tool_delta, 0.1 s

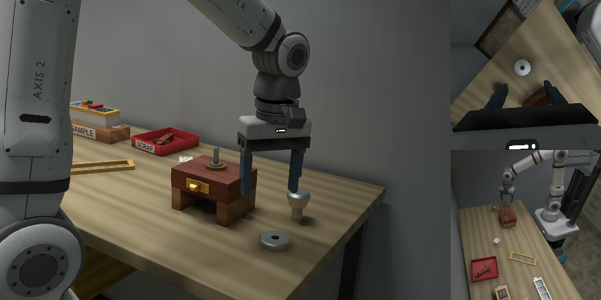R 86 292 701, -1 100 2, -95 0 -30, 76. Camera 393, 1 31 95, 100 -4 0

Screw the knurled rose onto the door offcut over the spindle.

R519493538500501468500
